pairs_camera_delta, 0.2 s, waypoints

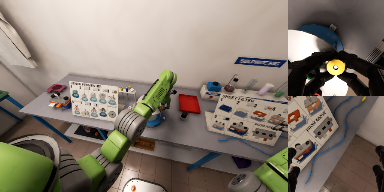R 680 194 435, 53 42 73, 39 65 -65, 126, tips 18 -74 147, 18 74 147, -18 74 147, -18 -74 147. L 126 83 708, 0 71 71, 36 66 -66, 5, tips 19 10 146, 18 -11 147, -18 -9 146, -18 10 146. Base. Camera 1565, 0 -71 -70

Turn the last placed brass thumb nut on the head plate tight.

R: thumb thumb_x=+0 thumb_y=+0 thumb_z=+0 index index_x=+0 index_y=+0 index_z=+0 middle middle_x=+0 middle_y=+0 middle_z=+0 ring ring_x=+0 ring_y=+0 ring_z=+0 | L: position x=+0 y=+0 z=+0 grip=+14 thumb thumb_x=+0 thumb_y=+9 thumb_z=+0 index index_x=+0 index_y=-8 index_z=+0 middle middle_x=+0 middle_y=-9 middle_z=+0 ring ring_x=+0 ring_y=+9 ring_z=+0 | base forward=+0 left=+0 turn_left=+0.0
